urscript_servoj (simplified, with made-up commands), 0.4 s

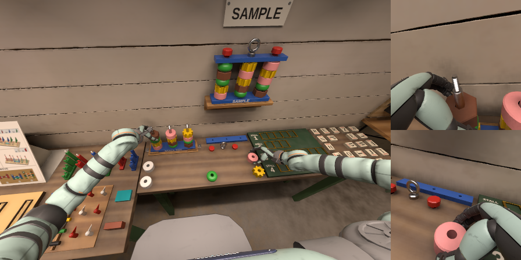R joints 33 79 -77 94 42 7 77, 417 -354 19, 5 57 -82, 100 -9 0, 46, tips 13 9 104, 18 68 105, 3 68 105. L joints 28 35 -30 105 38 -76 108, 537 159 126, 27 -50 -82, -88 -48 0, 61, tips 13 -2 105, 18 -76 105, 3 -76 105. Torso joints 353. Base. Head -6 46. Camera 89 -9 633, 67 -7 -74, -10 -99 0
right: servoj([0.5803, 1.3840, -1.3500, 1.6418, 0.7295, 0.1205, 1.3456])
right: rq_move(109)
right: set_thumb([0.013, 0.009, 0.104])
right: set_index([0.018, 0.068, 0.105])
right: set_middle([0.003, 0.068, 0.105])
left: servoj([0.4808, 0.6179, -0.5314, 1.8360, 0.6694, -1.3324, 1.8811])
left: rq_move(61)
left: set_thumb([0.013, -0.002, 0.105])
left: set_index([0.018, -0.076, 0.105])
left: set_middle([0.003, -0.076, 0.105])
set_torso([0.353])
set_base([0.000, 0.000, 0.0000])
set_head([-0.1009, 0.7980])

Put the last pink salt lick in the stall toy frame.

right: servoj([0.4644, 1.4170, -1.1325, 1.7883, 0.7883, -0.0648, 1.3621])
right: rq_move(162)
right: set_thumb([0.014, 0.032, 0.100])
right: set_index([0.017, 0.053, 0.103])
right: set_middle([0.004, 0.057, 0.103])
left: servoj([0.4819, 0.6190, -0.5294, 1.8399, 0.6733, -1.3376, 1.8825])
